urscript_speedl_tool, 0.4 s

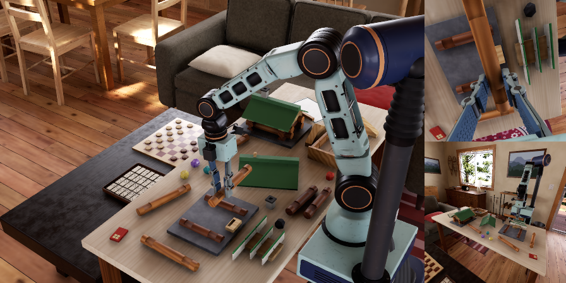R 7 932 1163, 9 99 -5, 82 -10 -56, 26. Base. Camera 1093, -1 55 84, 100 3 0

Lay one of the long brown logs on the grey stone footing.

speedl(in_tool([0.000, 0.000, 0.000, 0.00, 0.00, 0.00]), a=5)
rq_move(223)
set_base([0.000, 0.052, 0.001])
